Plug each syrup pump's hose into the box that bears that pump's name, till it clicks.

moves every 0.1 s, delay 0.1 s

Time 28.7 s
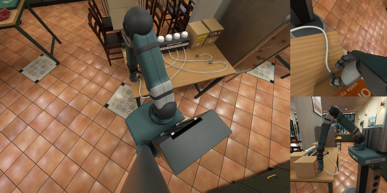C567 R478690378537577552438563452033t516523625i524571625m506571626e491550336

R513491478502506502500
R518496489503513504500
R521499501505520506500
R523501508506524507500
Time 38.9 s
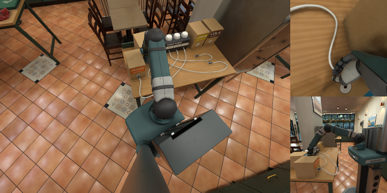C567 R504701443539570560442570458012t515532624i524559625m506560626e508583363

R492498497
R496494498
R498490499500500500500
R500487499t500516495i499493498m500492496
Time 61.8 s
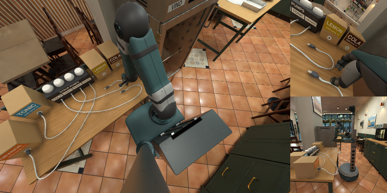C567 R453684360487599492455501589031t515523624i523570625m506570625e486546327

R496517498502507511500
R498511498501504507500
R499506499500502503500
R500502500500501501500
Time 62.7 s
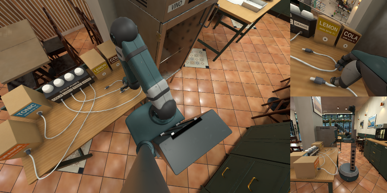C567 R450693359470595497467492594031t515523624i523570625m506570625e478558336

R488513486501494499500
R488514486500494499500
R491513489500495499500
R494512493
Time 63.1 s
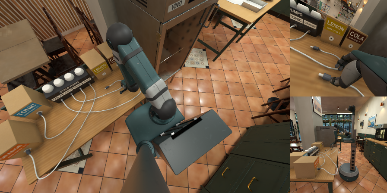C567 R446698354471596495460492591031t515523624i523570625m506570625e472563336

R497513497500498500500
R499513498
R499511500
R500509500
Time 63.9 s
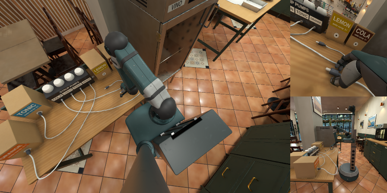C567 R444706352472596495457492590031t515523624i523570625m506570625e467571338

Rt500505500i500496500m500495500
Rt500504500i500496500m500495500
Rt500504500i500496500m500495500
Rt500504500i500496500m500495500
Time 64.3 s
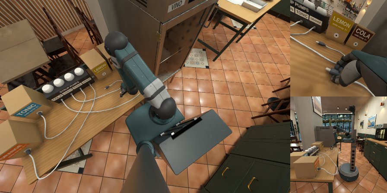C567 R444706352472596495457492590020t515529624i523565625m506564625e467571338

Rt500504500i500496500m500495500
Rt500501500i501500500m500499500
Rt501507498i500498499m500497498
R500501500t501514495i499495498m500494497
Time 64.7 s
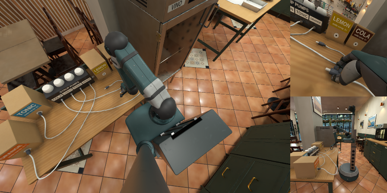C567 R444706352472596495457492590015t515531625i524562626m506560626e467571338

Rt502518494i498492497m500492496
Rt501517494
Ri499491497m499491496
hold
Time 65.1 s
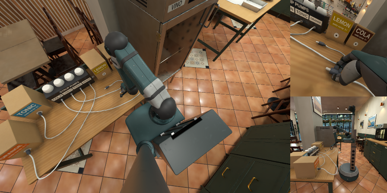C567 R444706352472596495457492590013t516533624i523561625m507560625e467571338

hold
R500489501t501511497i499494499m500494498
R500479502499501500500
R501475507495506501500
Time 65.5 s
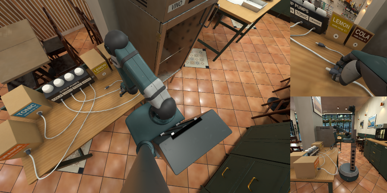C567 R444703352472596495457492590013t515533624i524561625m506560625e468569337

R501478515491511502500
R500487522488516502500
R501496527486519502500
R501500529485521502500t501513496i499494498
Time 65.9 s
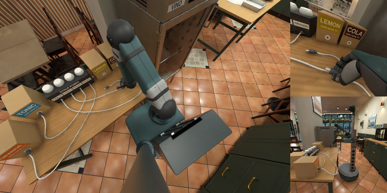C567 R444695359468594486475505597013t515532624i524561625m506559625e475558334

R502501531484522503500t502515495i499493497m499493496
R502500531485523502500t502517494i498492497m499492496
R502500531485523502500t502518494
R503501530486523502500
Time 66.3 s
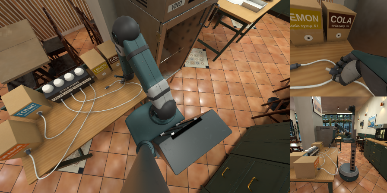C567 R443696370459589478503526597012t515533624i524561625m506559625e480557337

R503501530486523501500
R503501531486523500500
R502500531487523500500
R502500530488523500500
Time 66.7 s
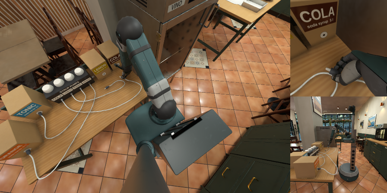C567 R443696384449582475538548579012t515533624i523561625m506559625e482560341

R502501530488524499500
R501501529488523499500
R501500528489521498500
R499500525491518498500
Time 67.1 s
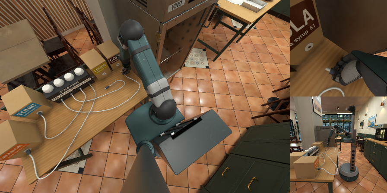C567 R443696397442579480562559552012t515533624i523561625m506559625e483565345

R497500522494514498500
R495500516497508499500
R494500511499503500500t501512496i500494498m500495498
R496499506500501500500
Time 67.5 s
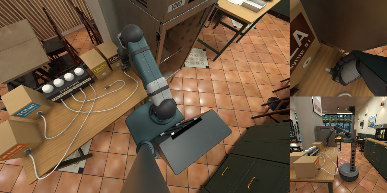C567 R441696405441579484571561535012t515533624i523561625m506559625e482571349

hold
R500500500
hold
hold
R494500506
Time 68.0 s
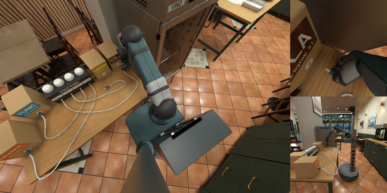C567 R440696407441579484571561535013t514532624i524561625m506560625e482572350

R488500512501500501500
R485501515t503512497
R486501515501500501500
R488500514
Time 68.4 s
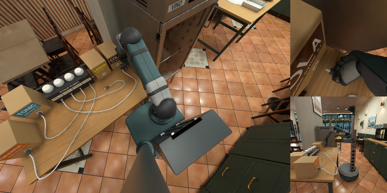C567 R436696411440579484571561535013t514532624i524561625m506560625e480576351

R491500510
R493500508
R495500506
R496499505
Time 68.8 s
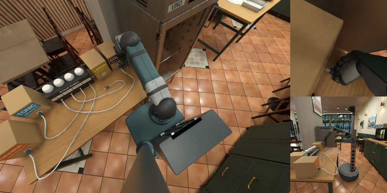C567 R432696415440578485571561536013t515532624i524561625m506560625e479580352

R497499504
R498500502
Rt504514495i498494498m500493497
Rt504516495i498493498m500492497
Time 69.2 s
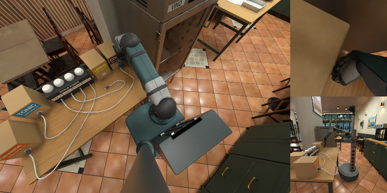C567 R430696417440578485571561536013t514532624i524561625m506560625e478582352

Rt504518494i498492497m500492496
R499500502t505521492i498490496m499490495
R497499503500501500500t506530487i498485495m499485493
R495499504499502500500t506531486i498485495m499485493
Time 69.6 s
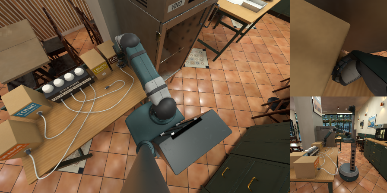C567 R430696417440578485571561536012t514533624i523560625m506559625e478582353

R494498505499503500500i498484494
R493498505499503500500m499484492
R493498505
R493497505500500500500
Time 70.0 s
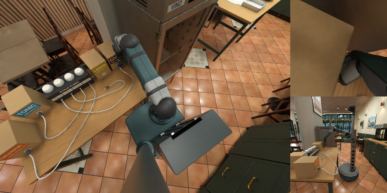C567 R429696418440578486572561532011t514534624i524561625m505560625e477584353

R492497506
R490497506
R489497507t506530487i497484494m502484492
R487496508
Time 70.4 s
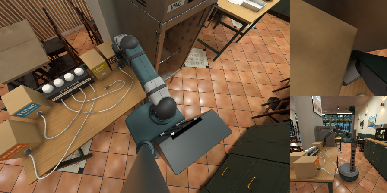C567 R428695419440579485573561531011t513535623i524562625m503560625e476585353

R486496509
R486496511
R486496511
R487496510
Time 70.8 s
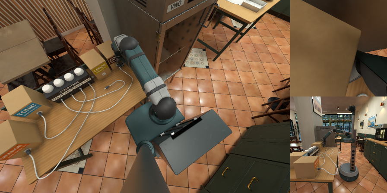C567 R426695420441579484573561530011t512539622i523565626m505565626e476587353

hold
R498502501500500500500
hold
hold
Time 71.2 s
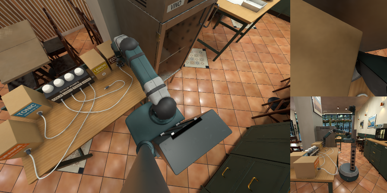C567 R426695420441579484574561529011t512539622i524565626m506565626e476588354

hold
R496501502
hold
R498500502
R500499500
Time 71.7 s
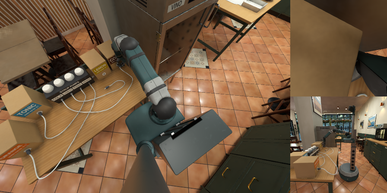C567 R427695419441579483574561529011t513538623i524564626m506564626e476587354

R502498498t504518493i498488496m499487495
R503498498500501500500t500504498i500497499m500497499
Rt499499500i500502500m500502500
R502499499500500500500t499497500i500504500m500504500
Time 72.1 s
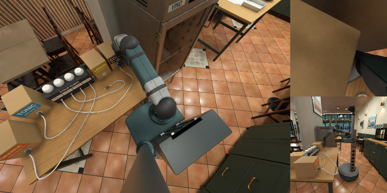C567 R428695419441579484574561529012t513537623i524564626m506564627e477586353

R501499499t500493500i499506500m500506499
Rt501487501i499507500m500507499
Rt502490501i500503500m500503499
hold
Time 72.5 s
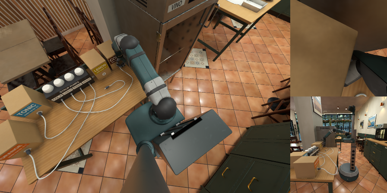C567 R428695419441579484573561529026t513530623i524571626m506571626e477585353

R502498500i500498499
R508491500500501500500
R514485499500502500500m500499500
R518482493500502500500
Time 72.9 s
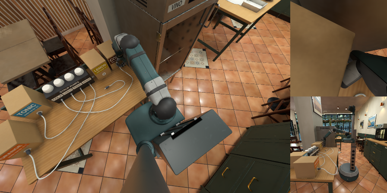C567 R430693419441579485574561529032t515524624i524570625m506571626e478583353

R520483487500502500500
R519487480501499500500
R514493476503495501500
R503498476506488502500
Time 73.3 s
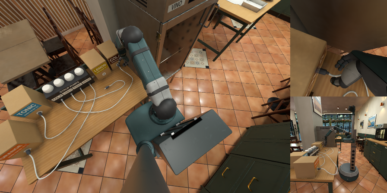C567 R438686414440579486574561528031t515524624i524570625m506571626e483571350

R494501478508482502500
R489503479509479502500
R487504479511478502500
R487504479512477502500
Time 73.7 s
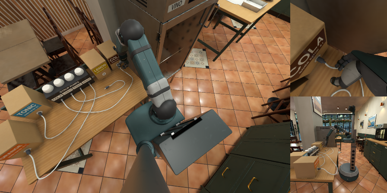C567 R437686404441579481562559552031t515524624i524570625m506571626e483564344

R487503480512477501500
R486504479512478501500
R485504479512478501500
R485503479513478500500
